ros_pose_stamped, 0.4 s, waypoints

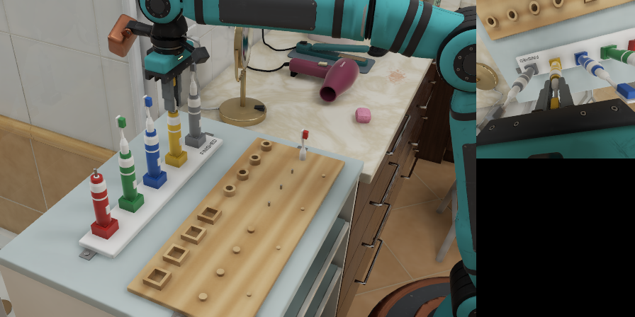R 708 299 154, 1 0 -100, -21 98 0, 14. Camera -32 1012 735, 51 -64 -58, -78 -63 1
pose: {position: {x: 0.7076, y: 0.2988, z: 0.1544}, orientation: {x: -0.106, y: 0.994, z: -0.001, w: 0.002}}
gripper: {position: 0.0139}

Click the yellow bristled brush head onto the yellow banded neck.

pose: {position: {x: 0.7074, y: 0.2991, z: 0.1397}, orientation: {x: -0.107, y: 0.994, z: -0.002, w: -0.002}}
gripper: {position: 0.0000}
